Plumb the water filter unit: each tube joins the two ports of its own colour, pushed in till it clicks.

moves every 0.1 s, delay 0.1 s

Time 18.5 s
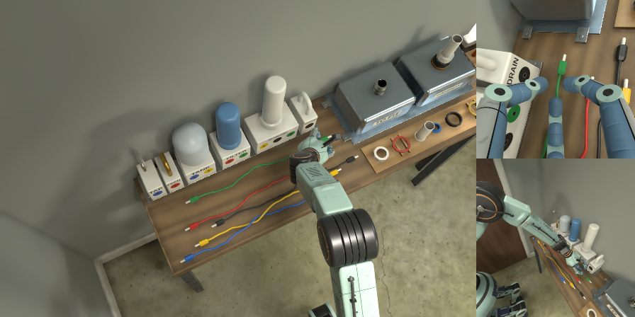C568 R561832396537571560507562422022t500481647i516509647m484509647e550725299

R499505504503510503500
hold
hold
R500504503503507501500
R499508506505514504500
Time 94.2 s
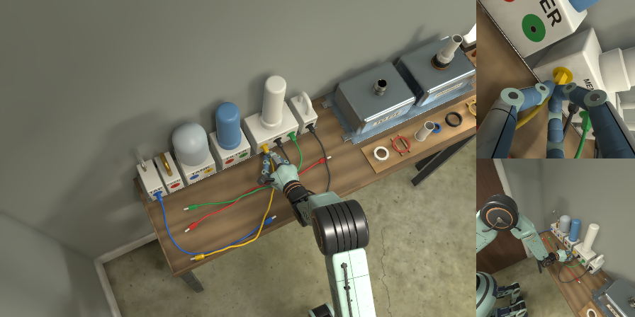C568 R522839387460540583570454555000t500491647i501502643m491504646e550733305

Rt500490499i514507504m493505500
Rt500490500i514507504m492505500
Rt500491501m491503501
Rt500496501m495502501
Rt500499500m499500500
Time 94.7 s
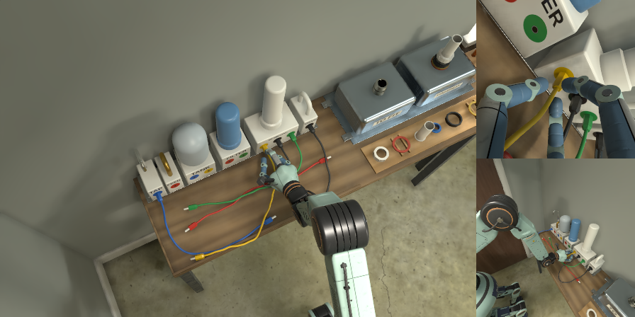C568 R521839387460540583569454556023t500480647i516509646m482510646e550733305

Rm501500500
R500499500t500501500
R500497499
R501489495
R500480491500499500500
R494478489499493499500
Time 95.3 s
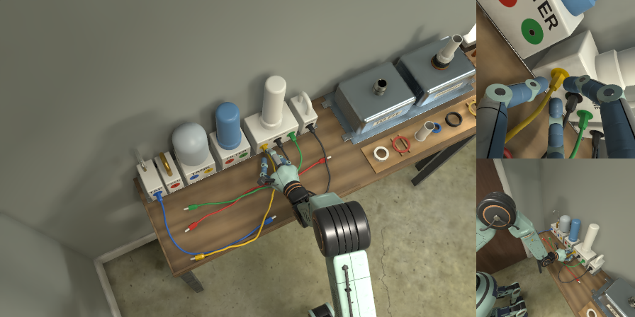C568 R521833384458540582568454557023t500481647i516510647m483510646e550728302

R486483488497486498500
R480486486496483497500
R477488485496483497500
R478491487496483497500
R480495489497483496500
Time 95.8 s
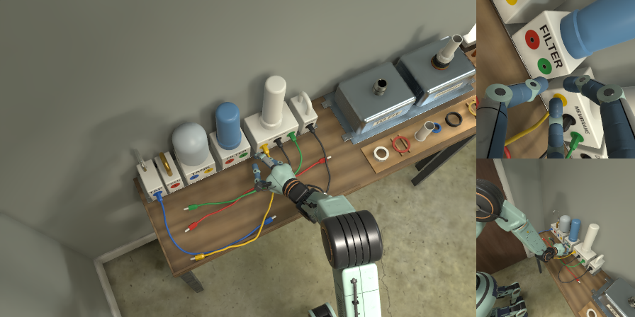C568 R510827377440547565547455576022t500481647i517510647m483510646e552721295

R482497490498483496500
R482498489498483496500
R482499489498483495500
R481499489498483495500
R480499489498483496500
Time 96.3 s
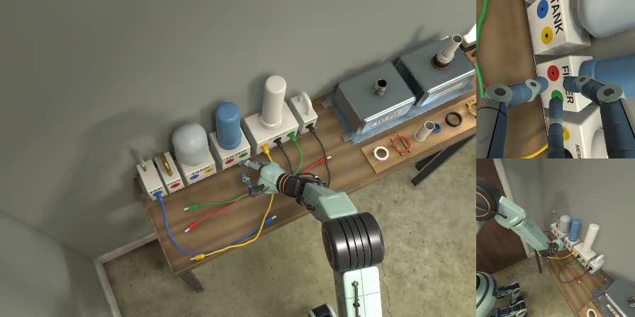C568 R499826369427556539514456589022t500481647i517510647m483510646e552720295

R480500488498483496500
R480500488498483495500
R480499489498484495500
R479499489499483496500
R479500488499483496500
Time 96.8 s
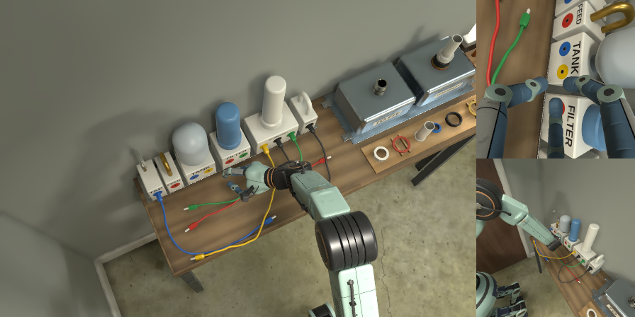C568 R489826363424563516484458589022t500481647i517510647m483510646e549722296

R480501489498483496500
R482503490498484495500
R483505491498484495500
R483507491498484496500
R482516490499488497500
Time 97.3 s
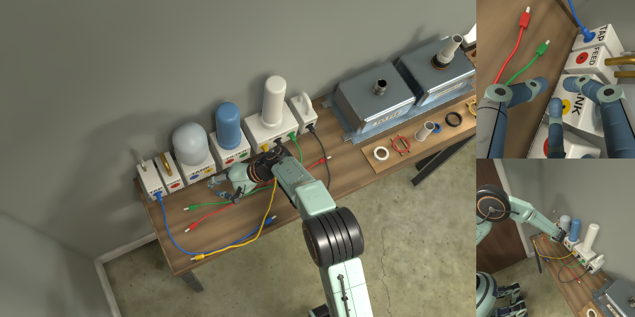C568 R478829356429570489452464580022t500481647i517510647m483510646e543728299

R480526488500492498500
R481533488501493498500
R485534490501494498500
R492521496500496499500
hold
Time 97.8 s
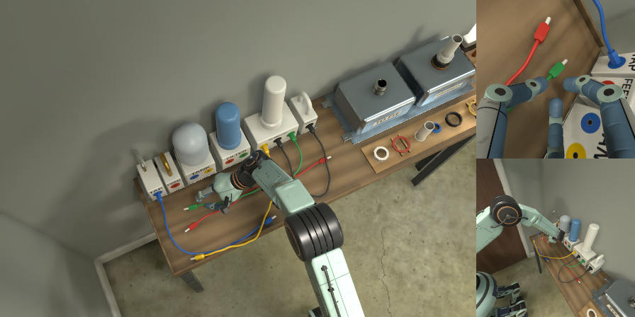C568 R470844351433572482442466574022t500481647i517510647m483510646e536738304

hold
hold
R494505498t500503500i497499500m503498500
R488510497t500504498i496498498m504498498
R487512497t500502500i498499500m502498500
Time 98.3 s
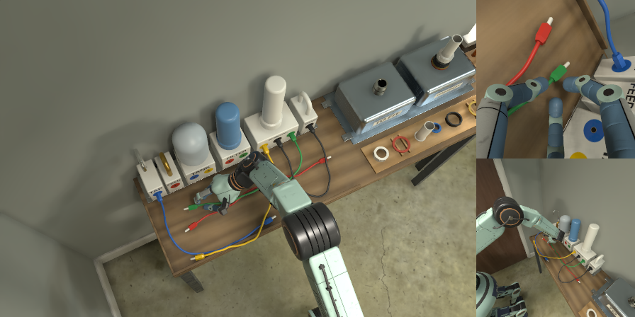C568 R468846351433572482442465574018t500483646i515509646m485509646e535740304

R490511497t500503498i496497498m503498498
R494510498t500500501i500500501m500500501
R497509500t500502499i497498499m503498499
R499507500t500502501i498499501m501499501
R500506500t500503501i497498501m502499501
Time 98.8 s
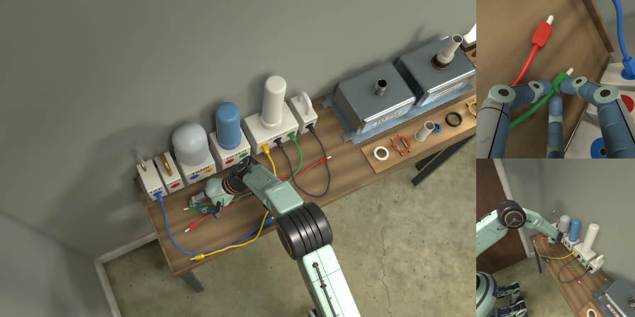C568 R465850350433572482442465574011t500487645i512507646m488507645e532744305

R500507500m502499501
R500509500t500502501i501501500m502498501
R499510501t500503501m503498501
Rt500503501m503497500
Rt500498501i499499500m500498500
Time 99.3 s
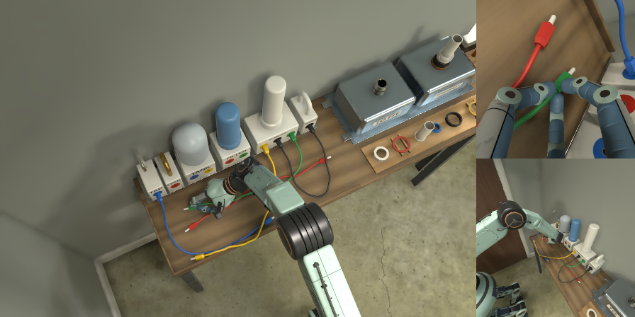C568 R465851350433571481443465574008t500493646i513508647m491508647e533744306

R498507501t500502499i492495497m505495497
R498499501t500503498i491494496m507494496
R498488500m507494496
R499473500
R500465500
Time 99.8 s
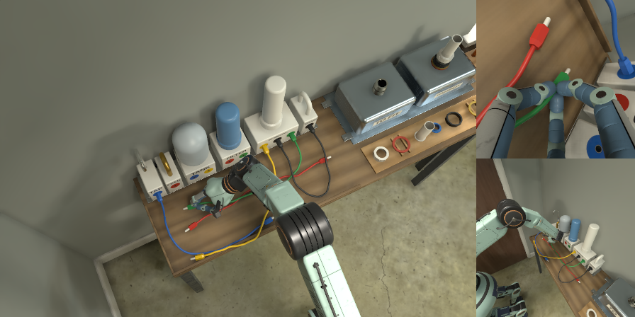C568 R465843350433572482443465574003t500492646i507504644m491507647e533740304

R500476500i499499499m506495496
R500492500
hold
hold
R508493500500508502500
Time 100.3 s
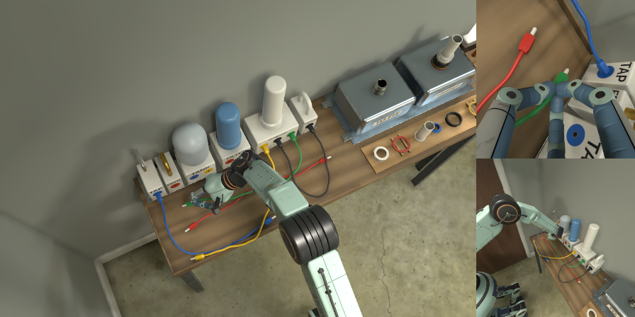C568 R465839350433572482443466574003t500492646i507504644m491507647e534736302

R516487501500515503500
R519484501500518503500
R518485501500518503500
R519487502500518503500
R520489503500518503500
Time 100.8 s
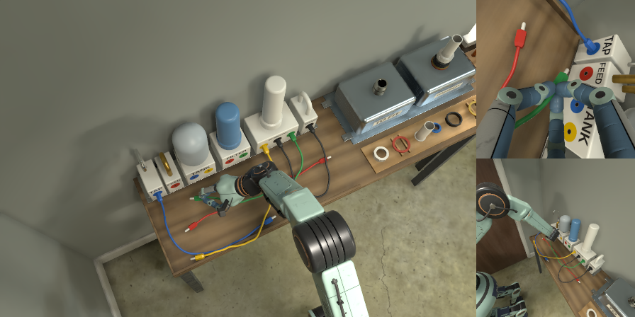C568 R475830352426567508475462589003t500492646i507504644m491507647e541723294

R521491504500518503500
R523494506500518503500
R526498508501518503500
R527501509502517503500
R529503511502518502500
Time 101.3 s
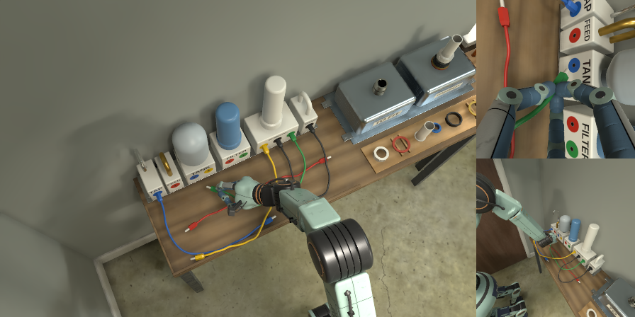C568 R487828356428563531505461592003t500492646i507504644m491507647e546717290

R529506512501518502500
R526507512501518503500
R523508513502518503500
R519509514502518502500
R516510516503518502500
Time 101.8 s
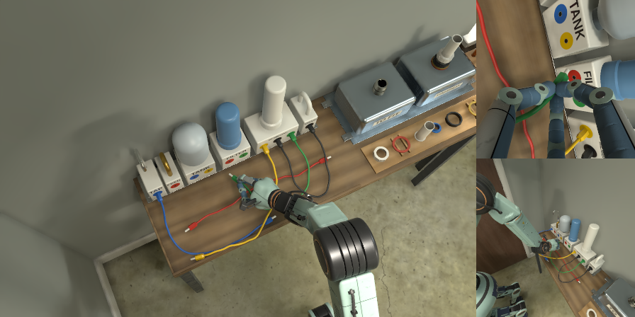C568 R502833365442557558541459582003t500492646i507504644m491507647e548718291

R512510517503518502500i498499499m507494496
R509511516503519502500
R508511516503519502500
R507511515502517501500
R504506510502511501500
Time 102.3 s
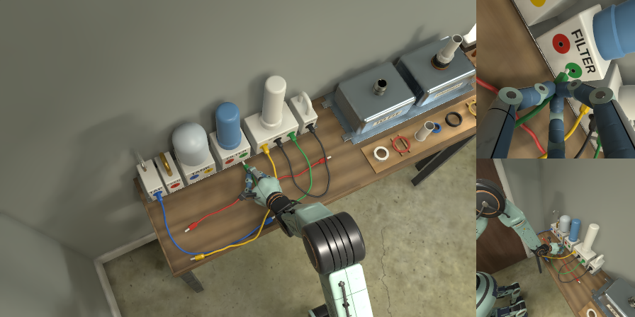C568 R508838374462553576565458563003t500492646i507504644m491507647e542724295

hold
R500500500
hold
Rm506495496
R499500503
R497500505i499499500
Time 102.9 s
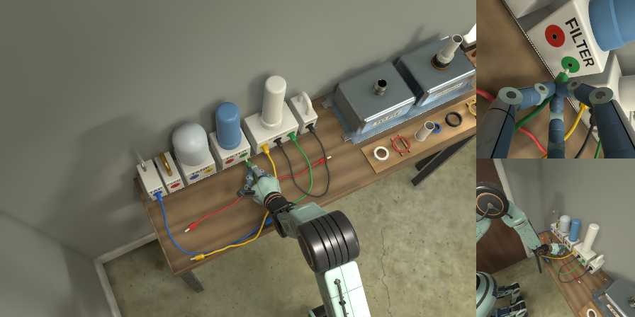C568 R508838375463552577567457561003t500492646i507504644m491507647e541725296

R497500506
R497500506
R497500506
R497500505
R498500503
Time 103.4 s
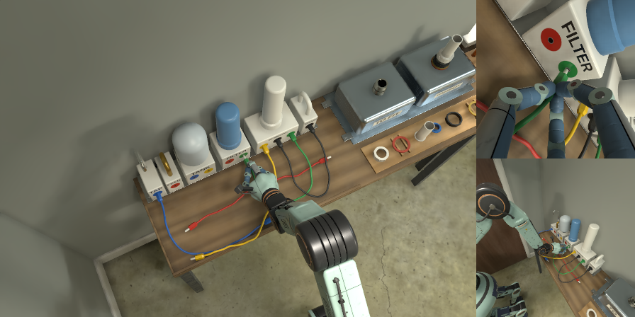C568 R506839378463552577567457561003t500492646i507504644m491507647e541726297

hold
Ri498498499m507494496
hold
R499500501501500500500
R499501501504500502500
R499502502508500504500
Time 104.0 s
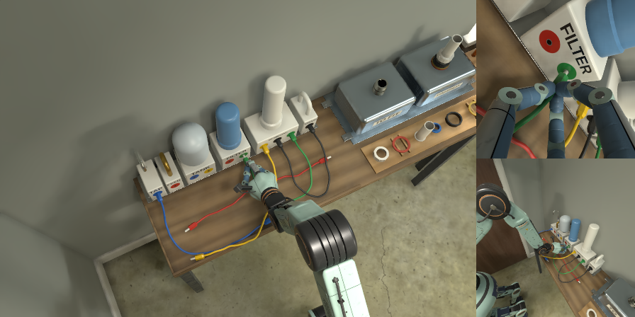C568 R506839378462548579568456559002t500492646i507504644m491506647e540727297

R500502502510500505500
R499501503510500505500
R497501507t500505498i498499499
R494500511t500506497i497498498m509494495
R494500513i495497497m510493494
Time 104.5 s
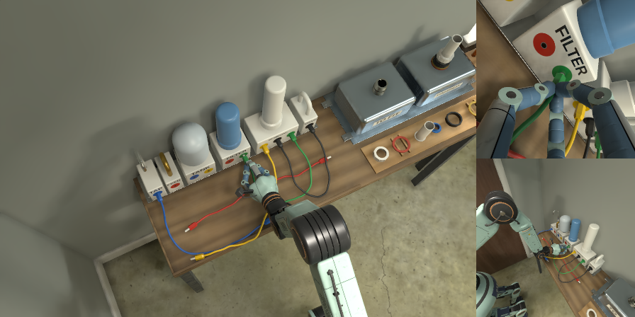C568 R505839380460538583570454555002t500492646i506504644m491506646e539733301

R492499515i496497497
R491500517t500504498i498499499m507495496
R490500518m507495497
R490500519t500504499i499499500
R491500517
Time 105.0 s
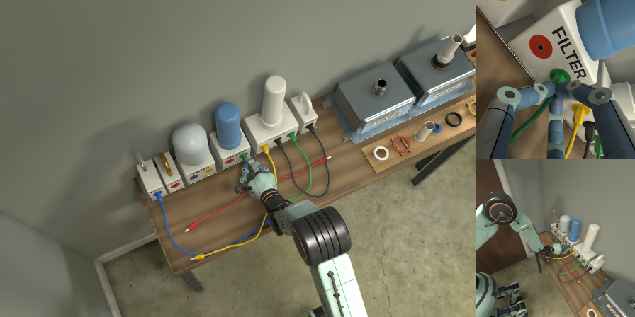C568 R505839381460539583570454555002t500492645i506504643m490506645e539733301

R493500512
R496501506
R499501500
R501501496
R501501496501500501500t500506497i497498498m509494495
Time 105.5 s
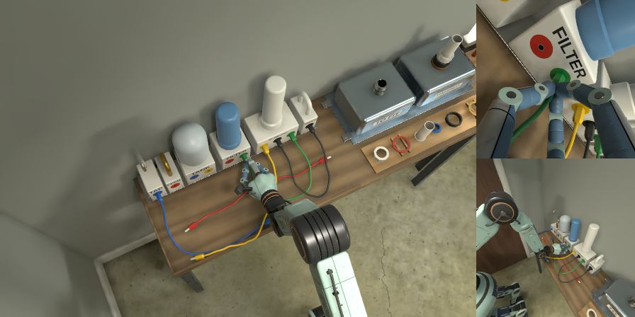C568 R505839380460538584570454554002t500492646i506504644m491506646e539733301

Rt500507496i495497497m510494494
Rt500508496i494496497m511493494
Rt500508496i494496496m512492493
Ri494496496
Rt500504497i498498498m508495495
Rt500495499i506503501m499500498
Rt500490500i511506503m493504500
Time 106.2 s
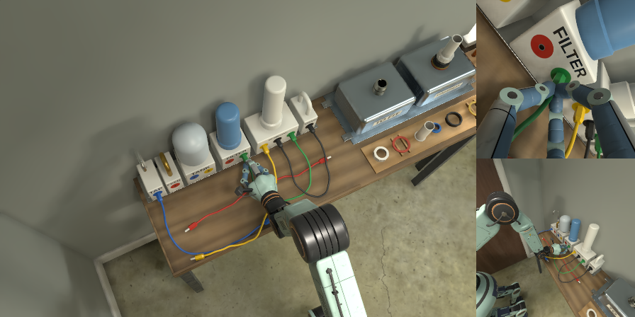C568 R505839380460537584570454554002t500491646i506504643m491506646e539733302

Rt500489501i511506503m492504500
Rm492503501
R500499500t500497501m496501501
Rm499500500
hold
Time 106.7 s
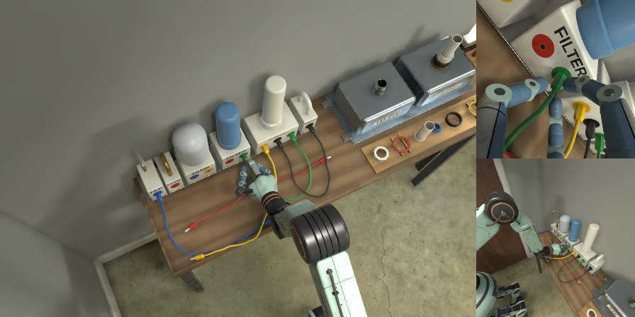C568 R505839379460537584570454554023t500481647i516510646m483510646e539733301

Rm501500500
R500498499
R501489494
R502480488500498500500
R499478481498492499500
R494481477497487498500
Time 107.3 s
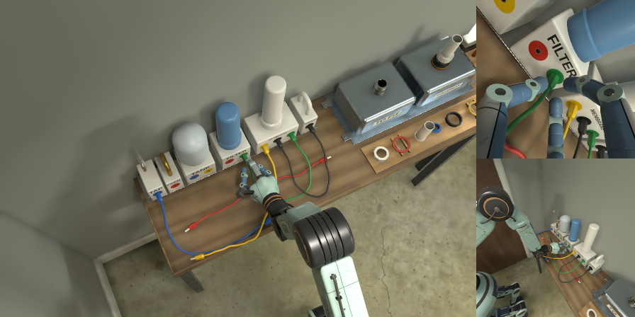C568 R505832374456538581567454558023t500481647i516510646m483510647e542726297

R490485474497484497500
R487488471496482497500
R488492473497482496500
R490496477498483496500
R490498479498483496500
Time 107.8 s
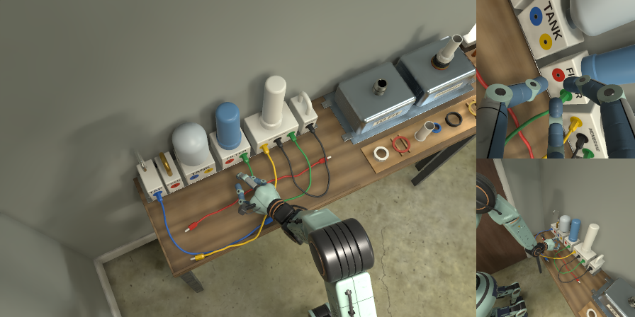C568 R498826359436545562542454578023t500481647i516510646m483510647e547717290

R490499478498482495500
R489499476498482495500
R489499476498483496500
R489500476498483496500
R488500476498483495500
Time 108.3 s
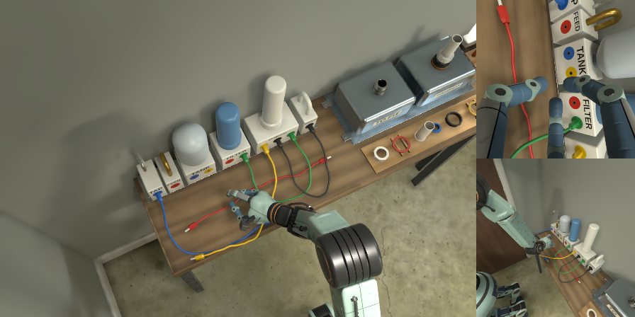C568 R492826344423554535508454589023t500481647i516510646m483510647e549714287

R488499476498483495500
R488499476498482496500
R488500476498482496500
R488500476498483495500
R488500476498483495500
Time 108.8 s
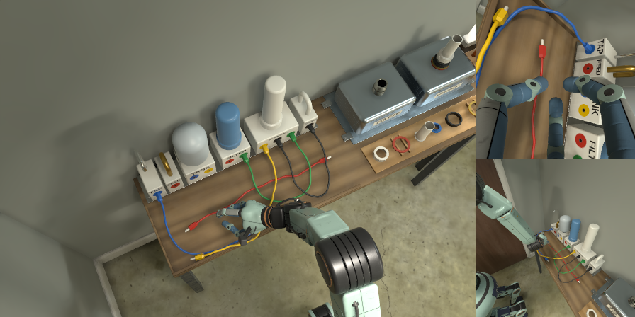C568 R486826331422561510478457588023t500481647i516510646m483510647e547712284

R489501477498483496500
R489504480498483496500
R490508481498483495500
R490516479499487496500
R489525477499491498500
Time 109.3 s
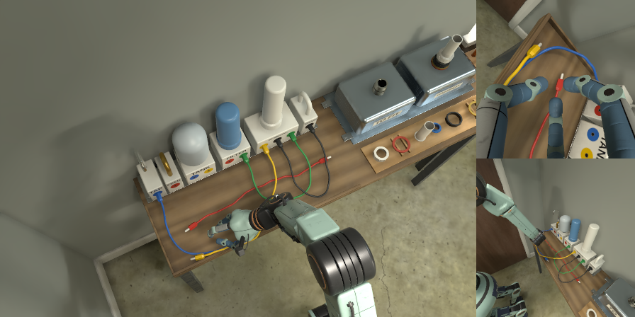C568 R480830319428568485449463578023t500481647i516510646m484510647e543714285

R491532480500492498500
R493534485500493498500
R496522491500496499500
hold
hold
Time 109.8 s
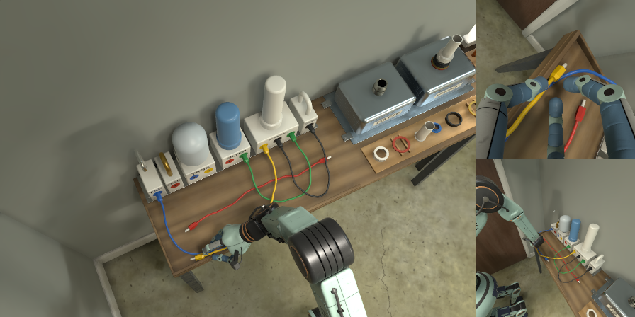C568 R477843311431569478441464572023t500481647i516510646m484510647e537721291

hold
R497501501494499497500t500503500i497498500m503498500
R494501502487498494500t500504498i496498498m504497498
R493501502485497492500t500503500i497498500m503498500
R494501501485496492500t500504498i496497498m505497498
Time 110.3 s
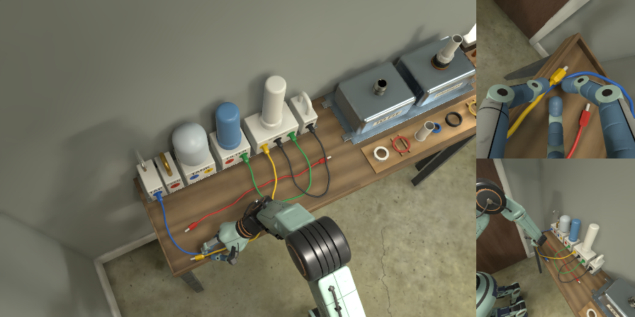C568 R475843311438570466437480575016t500484646i514508645m486508646e535725293

R494501501485497492500t500499501i502501501m499501501
R494502501485497492500t500500501i501500501m499501501
R495504501487497493500t500499501m498501501
R496506501490498495500
R497508500
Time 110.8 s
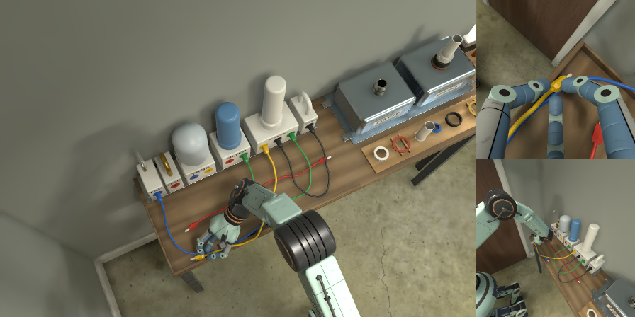C568 R473845311450567445432508573016t500484647i514508647m486508647e530735299

R497509499498500500500t500506500i495498500m504498500
R499506499t500505500
R500503500t500505500i495498500m504498500
R501503500t500506500i495497500m505497500
Ri495497500
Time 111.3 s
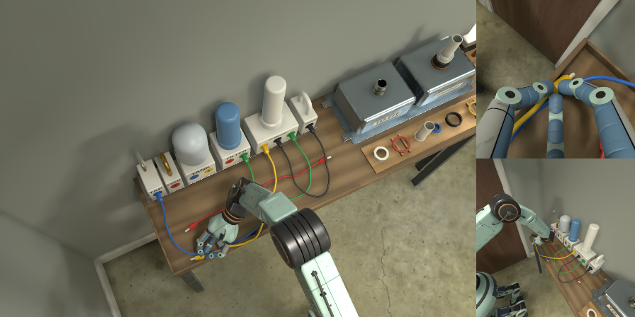C568 R472848311450566444432510572005t500490647i509506647m490506647e529738300

R501502500t500506500i495497500m504497500
R500504500t500507499i495497499m505496499
Rt500508499i494496499m506495499
Rt500508498i493496499m507495498
Rm508494498
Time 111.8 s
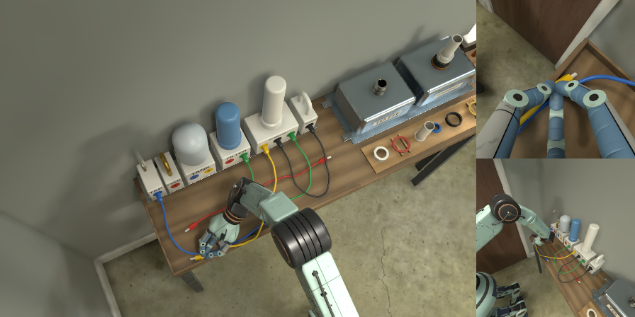C568 R473848311450565443432510572000t500493650i506504649m492506650e530738300

R499504499t500509496i492495496m509493495
R498496500t500514493i487492491m514490491
R498487501t500519490i482489487m520487486
R496477506t500517491i484490488m517488488
R495474510t500513494i488492493m513491492
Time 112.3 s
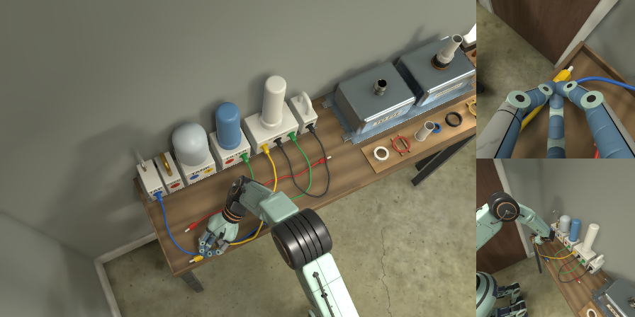C568 R472842312450566444432510572000t500494649i505504649m494505649e530734299

R497484508t500511495i490493494m511492493
hold
hold
R500500500
R500500501501500500500
R499503504506501502500
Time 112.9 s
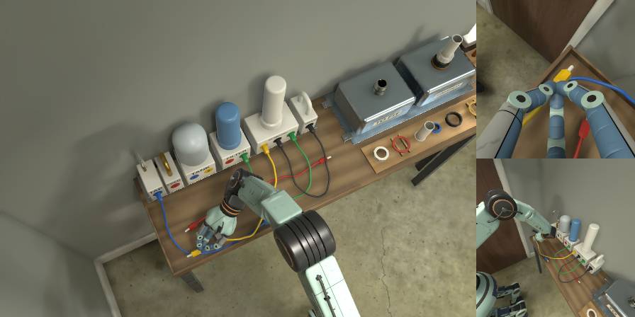C568 R471838315450566444432509572000t500494649i505504649m494506649e531733298

R499507508512502505500
R499508509514502506500
R499508509514503506500
R499508509514503506500
R499508509514502506500
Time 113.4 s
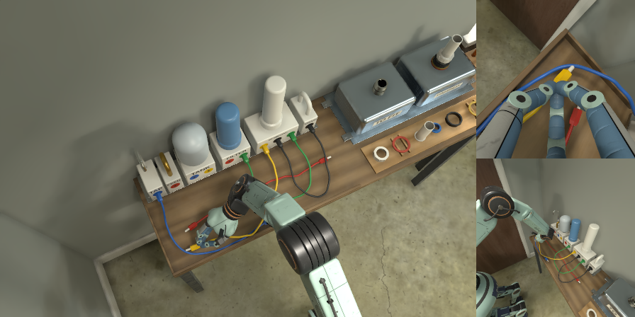C568 R470842320440571464435484574000t500494649i505504649m494506649e533729296

R499508509515502506500
R500509507514502506500
R500513505508502503500
R500516503
R499512502t500506496i493495495m507494495
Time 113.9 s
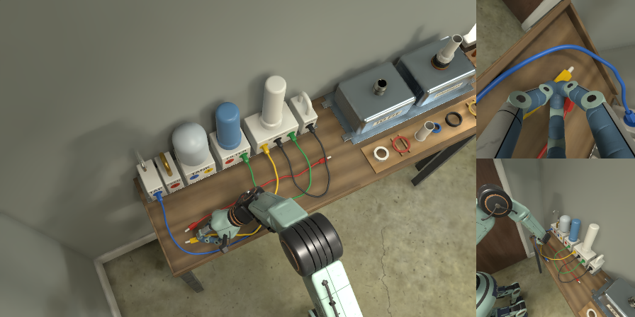C568 R469848323434572479439466572000t500494649i505504649m494506649e533730296

R499505500t500498497i501499497m500498497
Rt500492497i506503497m494501497
R498503499t500492498i507503499m494502498
R498502499500500500500t500492499i507503500m493502499
R498501500t500504500i499499501m501498501
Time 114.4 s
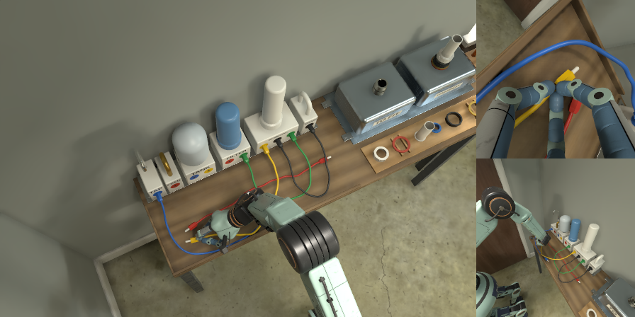C568 R469850324434572479440465572008t500488646i510506646m490507646e532731297

R499503500t500503500m503498500
R500505500t500503501
R500507500t500504500i499500499m505497499
R499509500t500504500
Rt500504500m505496499
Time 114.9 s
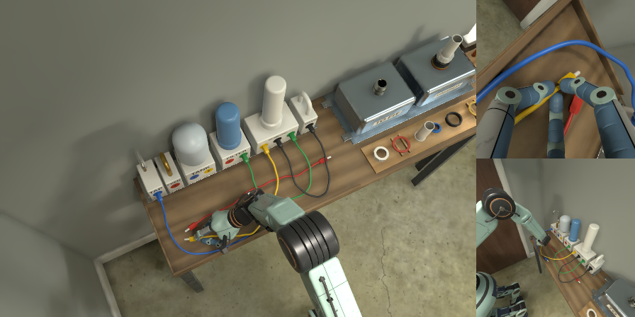C568 R469851323433571479440465572007t500492646i513508648m491507647e532732297

R498508500t500501500i494496498m503496498
Rt500504498i489493495m508493495
R497506501t500505497i488492494m509492494
R498498500t500506497i488492494m510491494
R498487500t500507496i488493494m511491493
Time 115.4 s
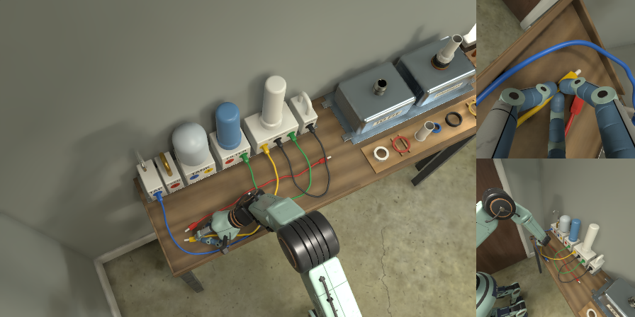C568 R469850324433571479440465572002t500493646i507504645m492507647e532731297

R498472500t500508495i491495495m512490492
R500465500t500505497i496497498m509493495
R501477500t500504498i497498499m507494496
R500492500
hold
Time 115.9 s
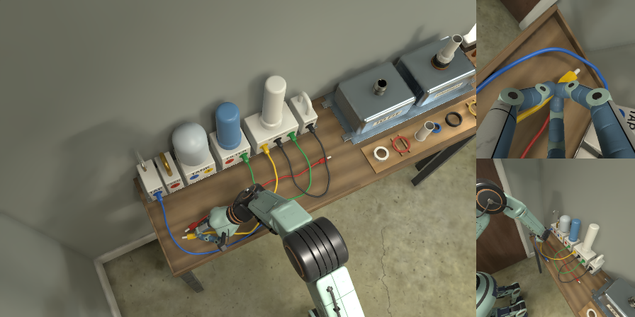C568 R469839324434572479440465572001t500492647i505503644m491507647e535723292

hold
hold
R503495504500508501500
R504490508500515502500
R505488510500518502500
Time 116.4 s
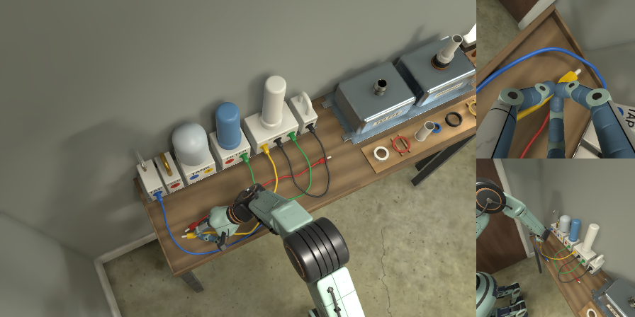C568 R469836326431571486448465578001t500492647i505503644m491507647e537721290

R505488510500519502500
R505490510500518502500
R505492510500518501500
R505493512500518501500
R506495513500518502500
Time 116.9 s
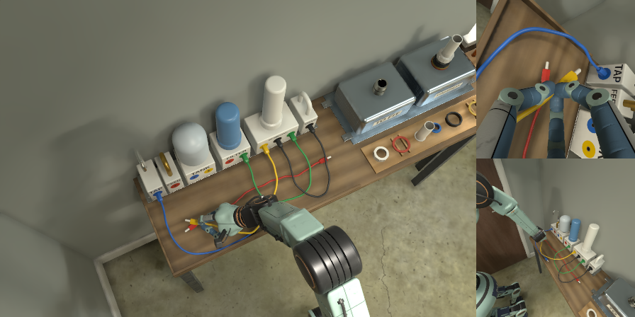C568 R472831332428569509476464590001t500492647i505503644m491507647e539715284

R507499514501519502500
R508502515501519502500
R508503517501518502500
R508505518501518501500
R507507518501518502500
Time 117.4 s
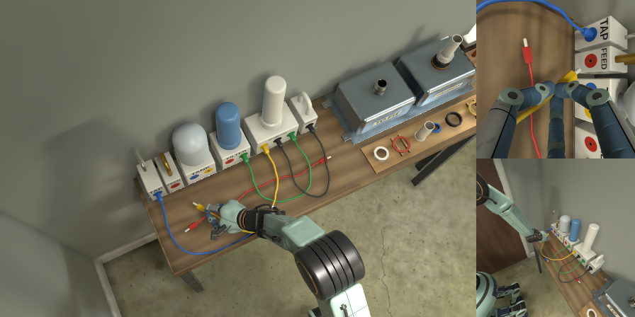C568 R476831341433566534510462592001t500492647i505503644m491507647e539714283

R506508517501519502500t500506497m509493495
R504509517501519501500m508494496
R502510517502519501500i497498498m509493495
R501510517502519501500t500508496i495497497m511492493
R500510517502519501500t500509495i494496496m512492492
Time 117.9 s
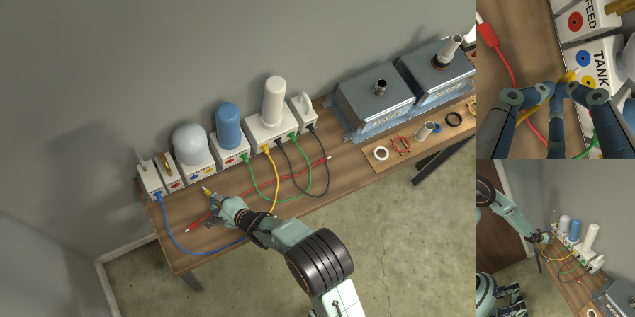C568 R479837352449563559545461581000t500492647i504503644m492506648e533719285

R499511517502519501500t500510495i493496496m513491492
R499510516502517501500t500511495i492495495m514490491
R499506510501511501500t500511494i492494494m515490490
hold
Rt500508496i495496497m511492493
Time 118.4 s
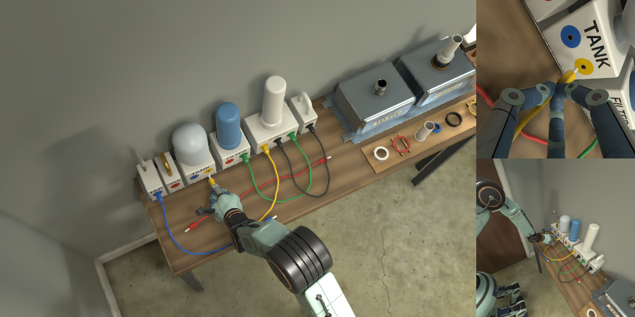C568 R479841359463561570563461567000t500493646i504503644m492506647e526724287

Rt500505498i499498499m508494496
hold
Rm508494495
Ri498498499
hold
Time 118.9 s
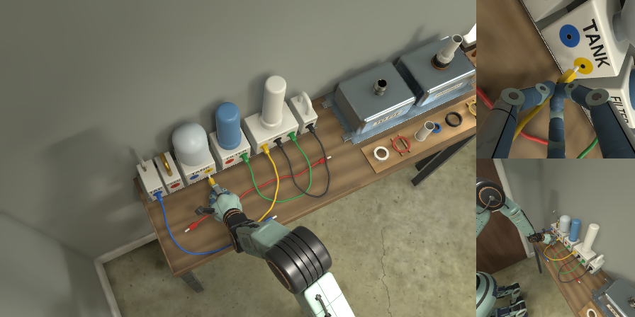C568 R479841359463561571563461567000t500492647i504503644m491507648e526724287

R501500501
R502499504500502500500
R502498506499502500500
R499499506t500506497
R498499506
